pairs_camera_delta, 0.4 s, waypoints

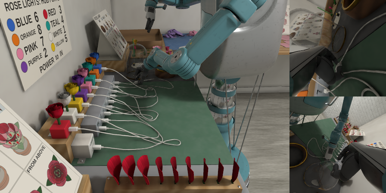R 18 -365 1205, -22 86 47, -2 48 -88, 8, tips 18 31 107, 18 63 108, 6 43 74. L -45 -78 1194, -39 87 31, 44 47 -77, 1, tips 18 -34 107, 18 -58 107, 6 -43 69. Base. Camera 512, -3 -88 -48

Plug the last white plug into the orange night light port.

R: position x=+0 y=+0 z=+0 thumb thumb_x=+0 thumb_y=+0 thumb_z=+0 index index_x=+0 index_y=+0 index_z=+0 middle middle_x=+0 middle_y=+0 middle_z=+0 | L: position x=-37 y=-57 z=-66 rotation rx=-2.7 ry=+10.2 rz=+4.6 grip=-1 thumb thumb_x=+2 thumb_y=-21 thumb_z=-13 index index_x=+4 index_y=+18 index_z=-11 middle middle_x=+0 middle_y=+0 middle_z=-4 | base forward=+0 left=+0 turn_left=+0.0
